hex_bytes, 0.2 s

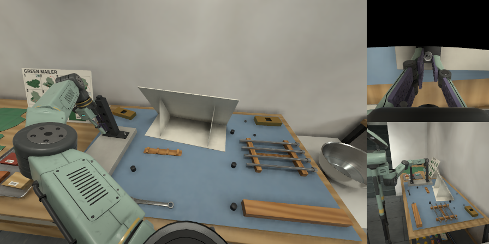R -400 489 506, 18 98 -3, -16 0 -99, 14. Base. Camera 557, 0 66 75, 100 0 0

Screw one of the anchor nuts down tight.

7F78037FE80280B843FFF800800800
